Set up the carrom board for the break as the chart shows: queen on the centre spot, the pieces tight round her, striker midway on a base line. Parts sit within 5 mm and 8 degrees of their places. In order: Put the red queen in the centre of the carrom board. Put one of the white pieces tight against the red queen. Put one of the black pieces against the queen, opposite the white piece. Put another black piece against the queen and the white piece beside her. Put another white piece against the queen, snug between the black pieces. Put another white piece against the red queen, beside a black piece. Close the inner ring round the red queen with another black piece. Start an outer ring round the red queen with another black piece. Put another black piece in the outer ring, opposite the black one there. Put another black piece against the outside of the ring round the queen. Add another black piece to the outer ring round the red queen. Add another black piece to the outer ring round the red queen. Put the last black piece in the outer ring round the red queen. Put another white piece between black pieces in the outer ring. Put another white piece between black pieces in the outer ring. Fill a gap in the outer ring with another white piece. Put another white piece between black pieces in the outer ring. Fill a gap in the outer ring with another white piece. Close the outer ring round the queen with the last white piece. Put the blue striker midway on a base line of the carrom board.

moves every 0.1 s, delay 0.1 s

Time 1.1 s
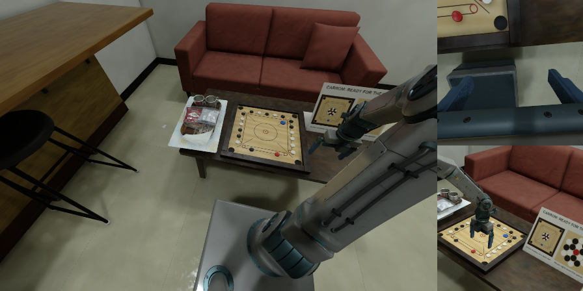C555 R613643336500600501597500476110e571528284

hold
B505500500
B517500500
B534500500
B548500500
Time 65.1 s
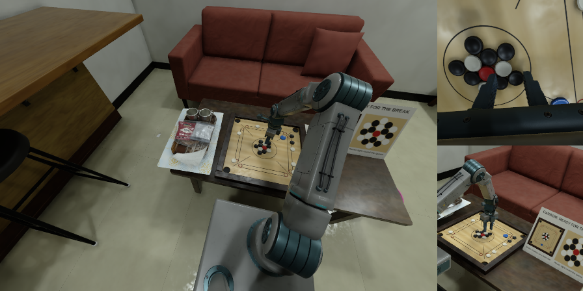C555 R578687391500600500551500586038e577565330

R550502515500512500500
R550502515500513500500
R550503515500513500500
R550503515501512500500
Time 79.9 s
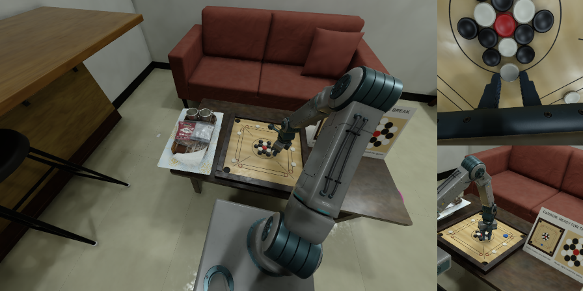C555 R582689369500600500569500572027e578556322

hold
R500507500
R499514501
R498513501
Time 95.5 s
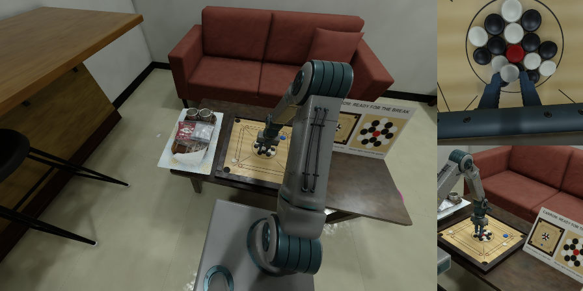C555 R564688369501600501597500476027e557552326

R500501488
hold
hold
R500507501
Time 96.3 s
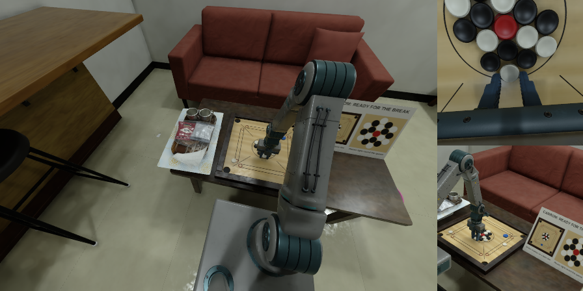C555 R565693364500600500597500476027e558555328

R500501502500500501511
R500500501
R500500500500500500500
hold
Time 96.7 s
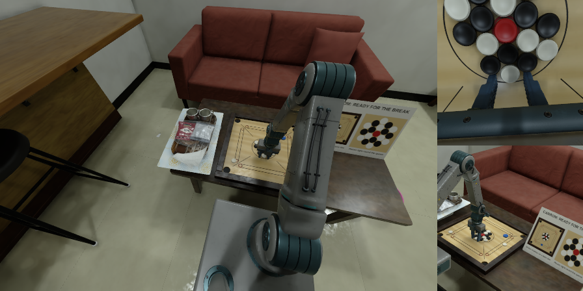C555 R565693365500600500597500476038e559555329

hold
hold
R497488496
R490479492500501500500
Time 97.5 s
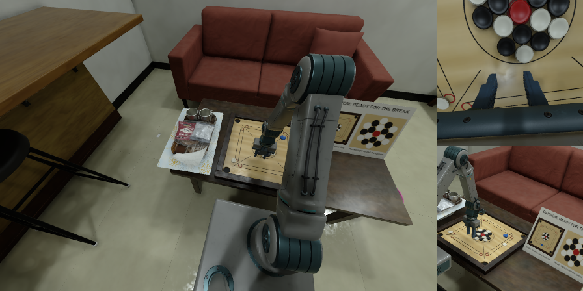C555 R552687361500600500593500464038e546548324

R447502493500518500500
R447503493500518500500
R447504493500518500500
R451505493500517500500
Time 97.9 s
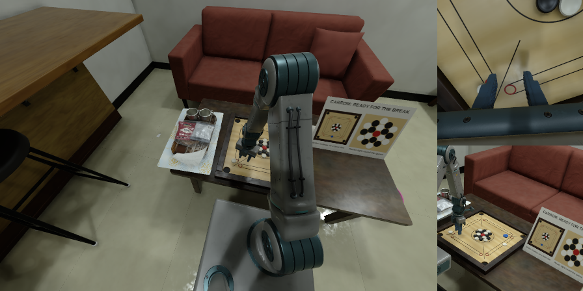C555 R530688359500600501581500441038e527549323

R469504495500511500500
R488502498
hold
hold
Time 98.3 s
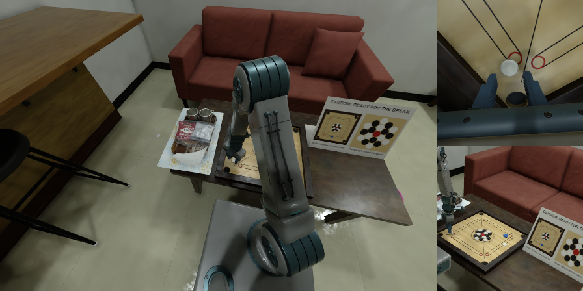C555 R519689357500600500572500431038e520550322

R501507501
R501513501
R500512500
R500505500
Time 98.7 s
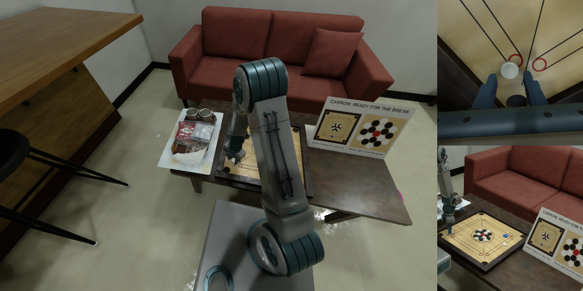C555 R519693357500600500572500431038e521553325

R500501500500500500500
hold
R500500500500500500486
hold
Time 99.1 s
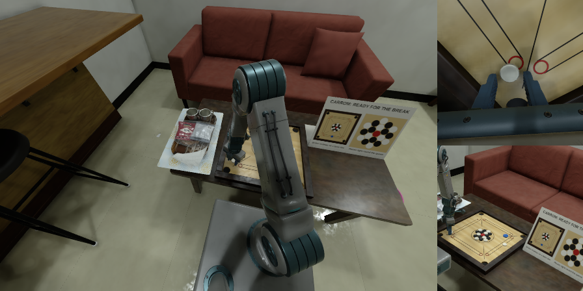C555 R519693357500600500572500431037e521553325

hold
hold
R500500500500500500495
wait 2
R511489506
R522479513500501500500
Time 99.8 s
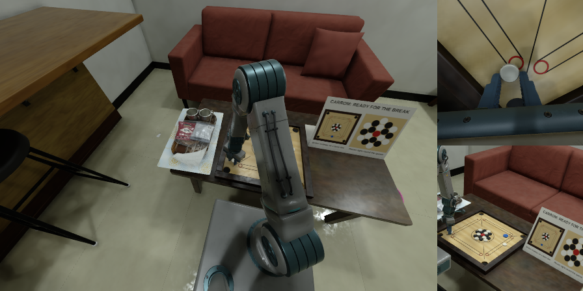C555 R520692358500600500572500431027e522552325

R530481518500507500500
R531492518499514500500
R532498519500518500500
R532500519500518500500
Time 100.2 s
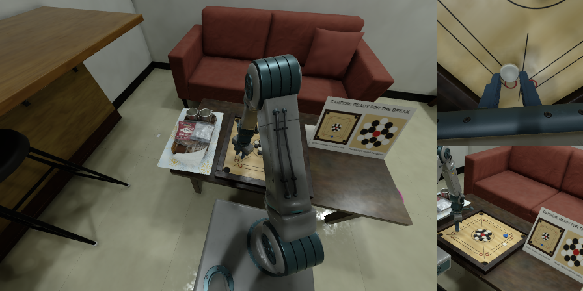C555 R533687366500600500560500420027e529550325

R532502519500518500500
R532504518500518500500
R532504518501518499500
R530505517500517499500
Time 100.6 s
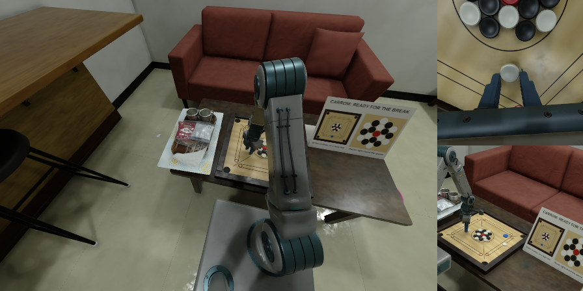C555 R546688373500600500537500407027e534554329

R519503512500511500500
hold
hold
R500500500
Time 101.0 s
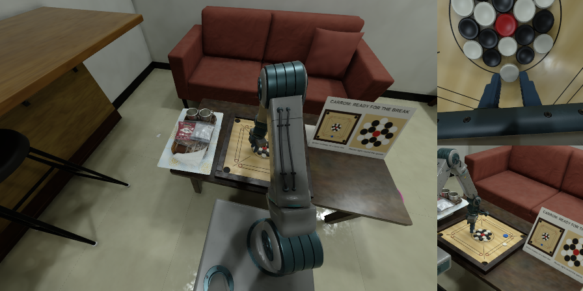C555 R551689376500600500528500404027e536556331

R501501500
R501507500
R501513500
R502512500
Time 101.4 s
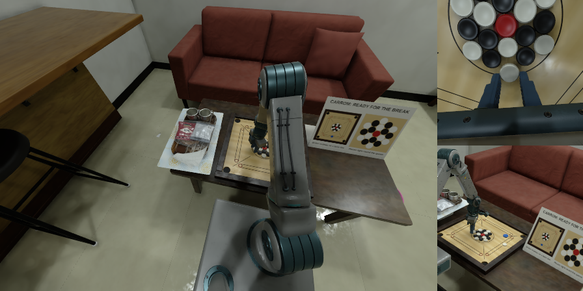C555 R551692376500600500528500404027e536558333

R503506500
R502501501
R501501501500500500511
hold
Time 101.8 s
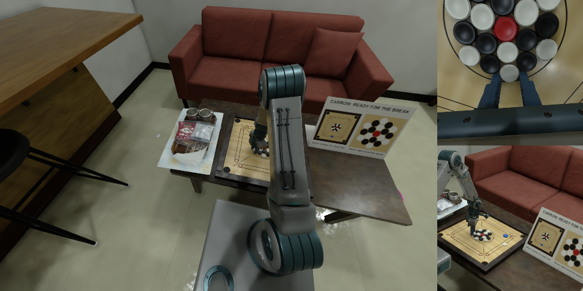C555 R552693376500600500528500404038e537559334

hold
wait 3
R499488499
R502478499
R518481501
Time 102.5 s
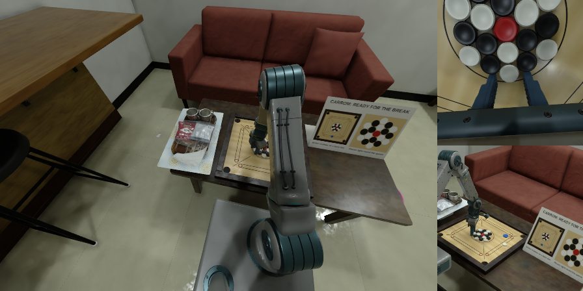C555 R552690376500600500528500404038e537556331

R537492502
R548498503
R549499502
R549500502
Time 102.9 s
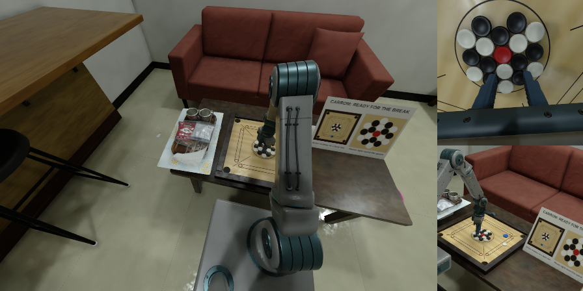C555 R567687377500600500528500404038e547557332

R550500502
R549501503
R549502502
R549503502
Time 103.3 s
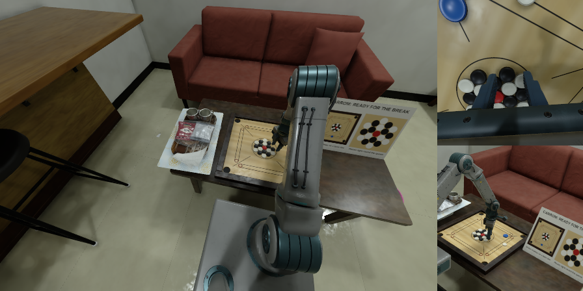C555 R587687378500600500528500404038e560560332

R549503502
R549504502
R546503502
R529502501
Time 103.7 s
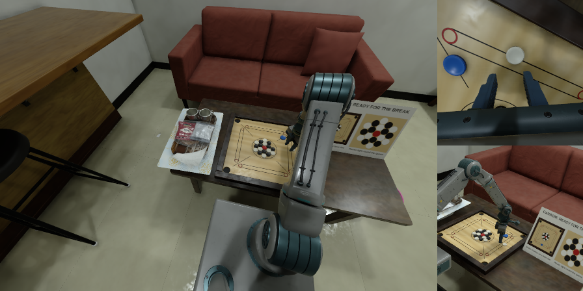C555 R608688378500600500528500404038e572566332

R511501501
hold
hold
R499507499
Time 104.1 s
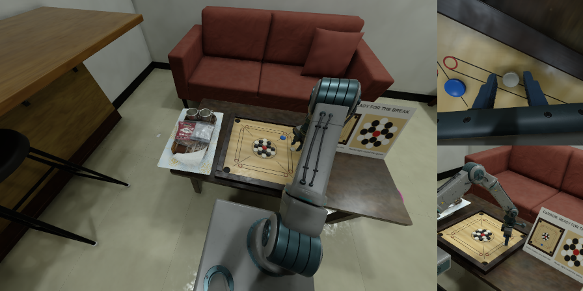C555 R613689379500600500528500404038e573567333

R499513499
R499513499
R500506500
hold
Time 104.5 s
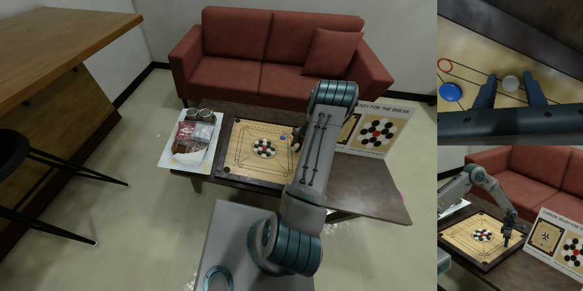C555 R613693378500600500528500404038e574569334

hold
R500500500500500500486
hold
hold
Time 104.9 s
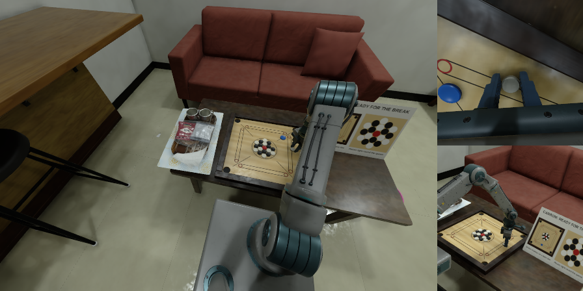C555 R613693378500600500528500404027e574569334

hold
R500500500500500500496
R500500500500500500505
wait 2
R488489504
R474479507
R461481511
R455493513
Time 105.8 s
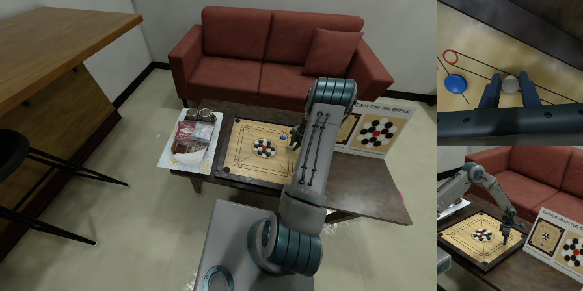C555 R606688380500600500528500404027e567564333

R451502514
R453506513
R470505508
hold
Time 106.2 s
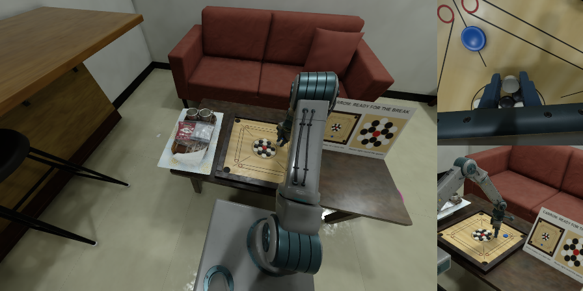C555 R587689386500600500528500404027e557564336

R500500500
hold
hold
hold
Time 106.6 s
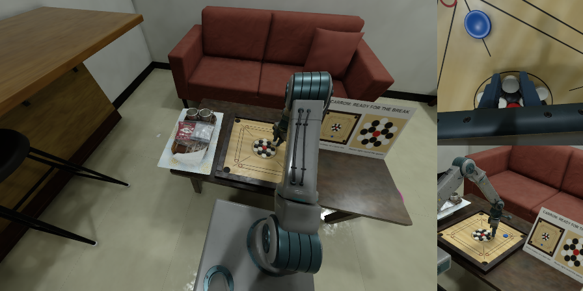C555 R586689386500600500528500404027e557564336

R499507500
R498513499
R498513499
R497506499
hold
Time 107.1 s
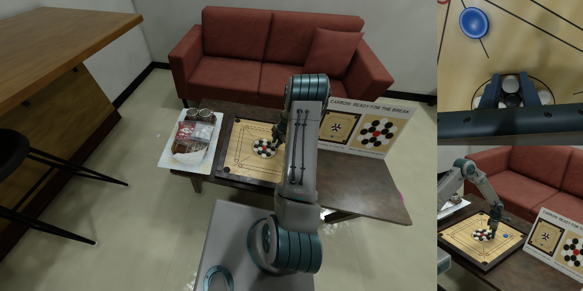C555 R585693386500600500528500404027e557567337

R498500500500500500511
R500500500
hold
hold
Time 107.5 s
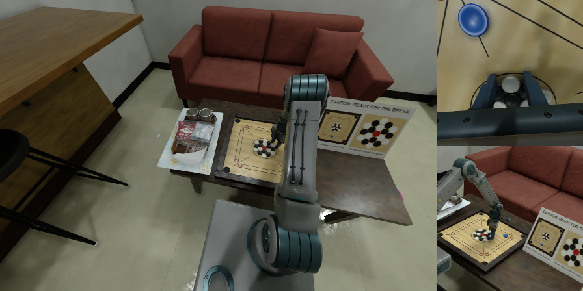C555 R585693386500600500528500404038e557567337

hold
hold
R509489508
R519479517500499500507
R527481523500494500500
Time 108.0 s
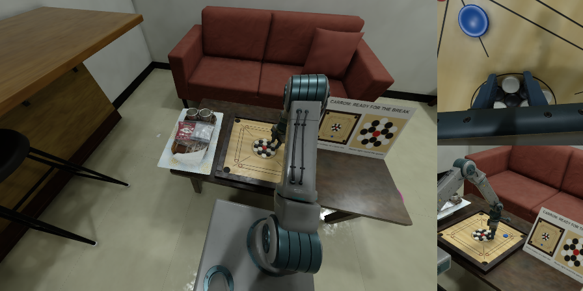C555 R587690388500600500528500404038e558566337

R528493524500489500500
R529503524500487500500
R526507523500487500500
R516506515500491500500
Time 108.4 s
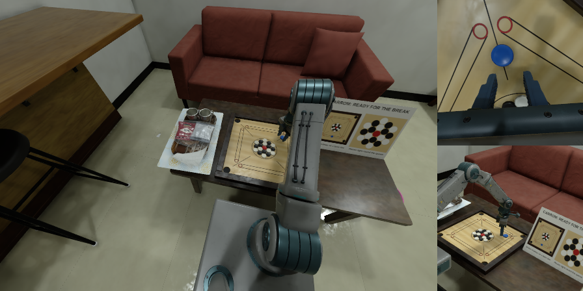C555 R599688398500600500542500409045e566575340

hold
R501499500
hold
hold
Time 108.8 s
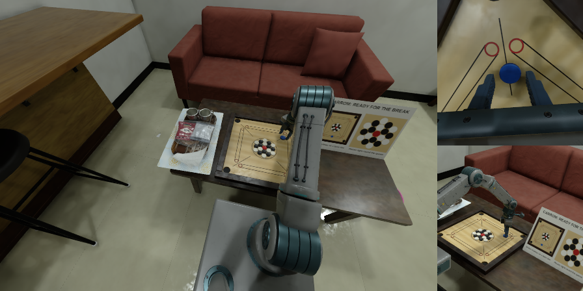C555 R601689400500600500547500412045e567576340

hold
R499507500
R499514500
R500513500
R501506501
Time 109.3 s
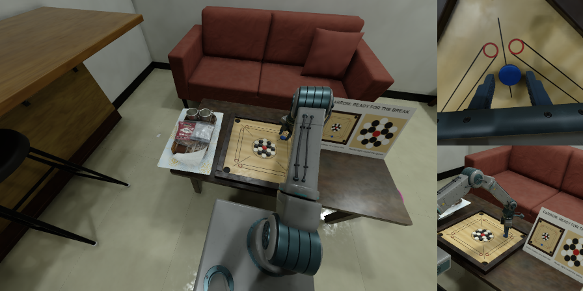C555 R601692400500600500547499412045e567579341

hold
hold
hold
R500500499500500500486
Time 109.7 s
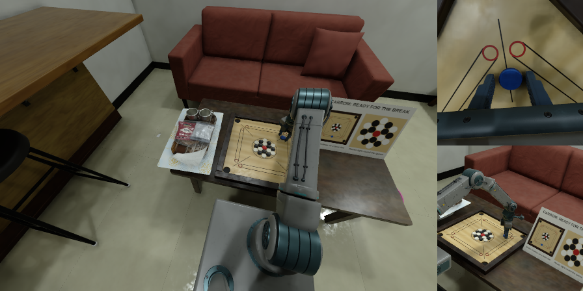C555 R601693400500600500547500412045e568579341

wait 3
R500500500500500500496
hold
hold
R492488490
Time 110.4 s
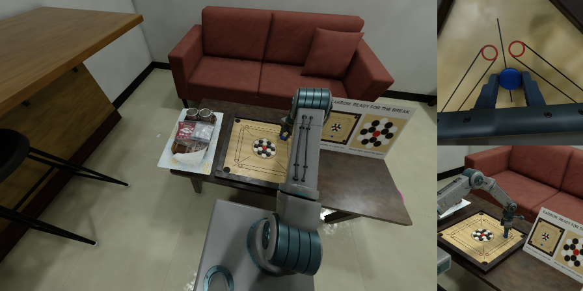C555 R601693400500600500547500412034e568579341

R484479479500499500500
R476480469501494500500
R472492462500488501500
R470498459499485501500
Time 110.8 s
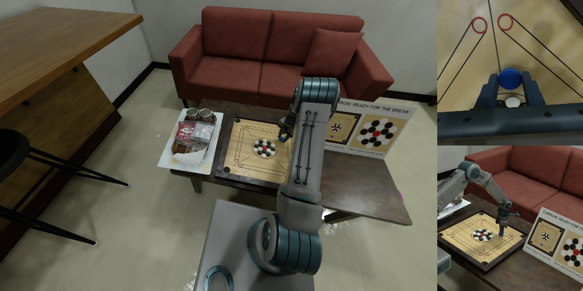C555 R593687389500600501554501416034e563565335

R471498459499484500500
R470499459499484500500
R470500459500485500500
R470501459500485500500
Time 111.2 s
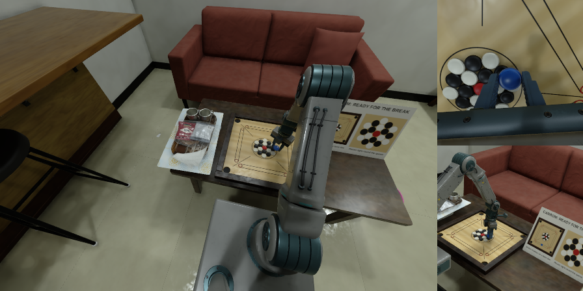C555 R580687372500600500572500430034e560555328

R470502459500485500500
R469502459499485501500
R470503459499485501500
R470504459500485500500
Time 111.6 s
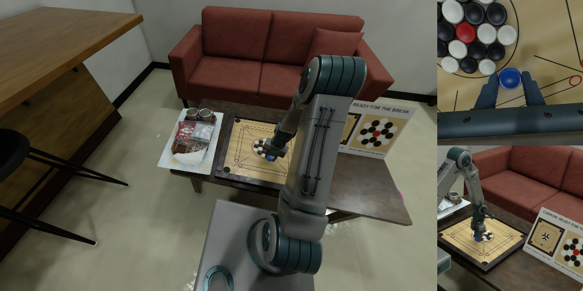C555 R568688355500600500585500448034e557548323

R472504462500486500500
R482502476499491500500
R493501491499496500500
R499500499
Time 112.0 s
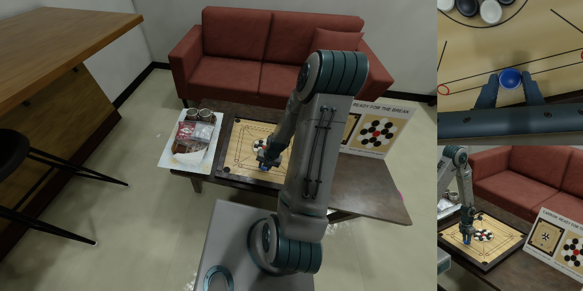C555 R560689345500600500592500460034e554546321

hold
R501501500
R501507500
R501513500
R500512500
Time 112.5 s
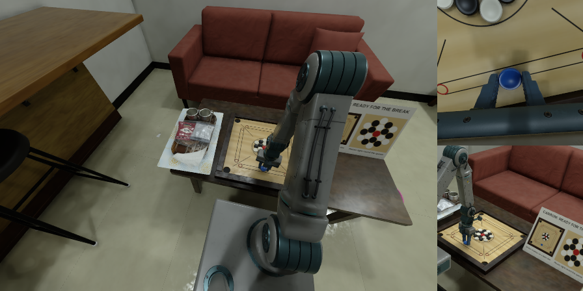C555 R560691345500600500592500460034e554548323

R500506500
R500502500
R500501500500500500511
hold
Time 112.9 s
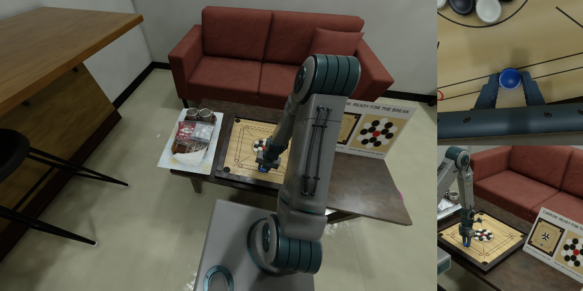C555 R560693345500600500592500460034e555549325

hold
hold
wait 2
R500479500
R500457502500500500540
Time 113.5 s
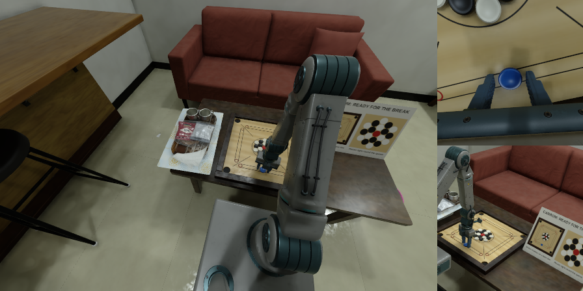C555 R560693344500600500592500460045e554547323

R499445507501500500540
R498447514500500500540
R497447518500500500536
R497447520
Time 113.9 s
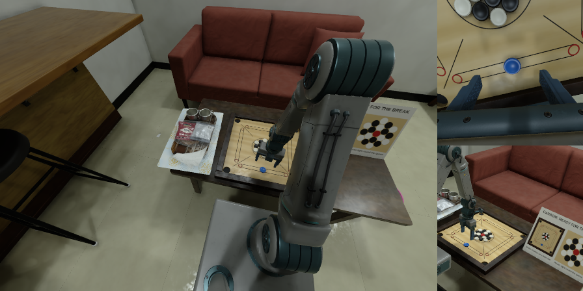C555 R559671348500600500592500460085e549534306

R497449520
R497455519
R498472512
R499490505
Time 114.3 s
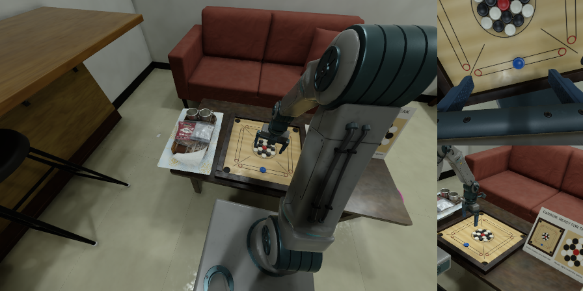C555 R558651356500600501592500460110e546528297

hold
hold
hold
hold
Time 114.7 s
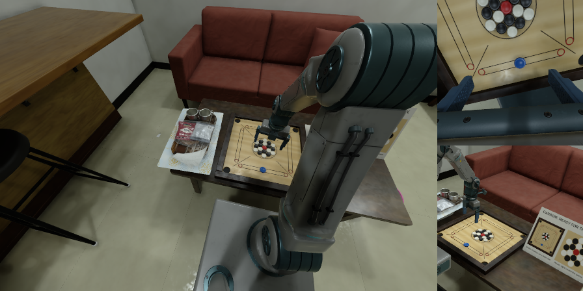C555 R558651356500600500592500460110e546528297

hold
hold
hold
hold
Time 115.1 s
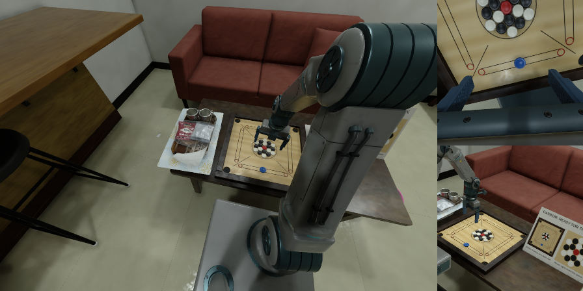C555 R558651356500600500592500460110e546528297

hold
hold
hold
hold
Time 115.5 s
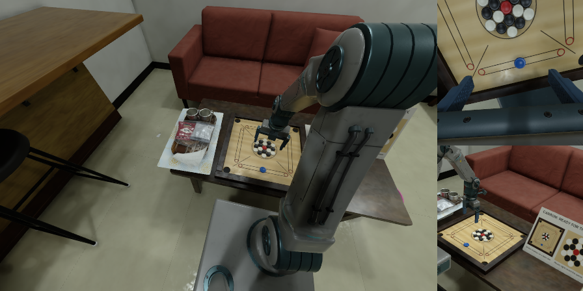C555 R558651356500600500592500460110e546528297

done
